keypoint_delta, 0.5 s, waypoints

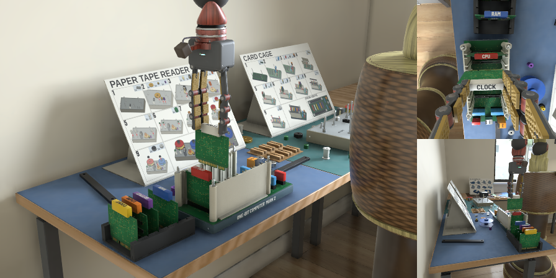R 5 312 1046, 0 100 0, -73 0 68, 52. Base. Camera 538, 0 32 95, 100 1 0

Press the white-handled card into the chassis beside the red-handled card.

R500510500493500506506500494 B499499500
